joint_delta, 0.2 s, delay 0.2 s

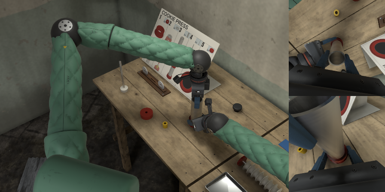R joints 96 9 -104 100 -105 28 -156, 685 357 27, 15 75 -64, 98 -19 0, 60. L joints -40 125 40 114 111 -75 4, 687 364 137, 0 0 -100, 65 76 0, 47. Torso joints 485. Base. Camera 34 -368 1117, 35 63 -69, 84 -54 -7

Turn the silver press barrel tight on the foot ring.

R500500500500500500499490 L463480552500477468001490 B500500500
